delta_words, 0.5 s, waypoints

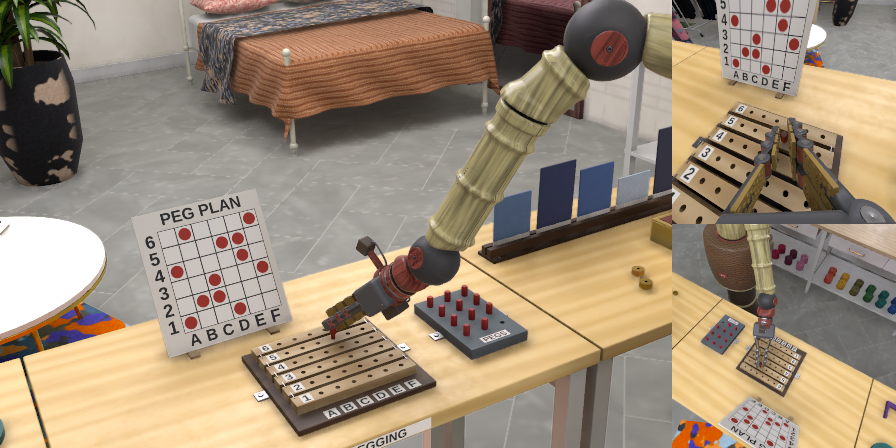R -43 780 1296, -60 65 47, 62 1 78, 11. Camera 851, -2 41 91, 100 5 0

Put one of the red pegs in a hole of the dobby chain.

R right 4 down 10 near 1 tipright 1 close 11
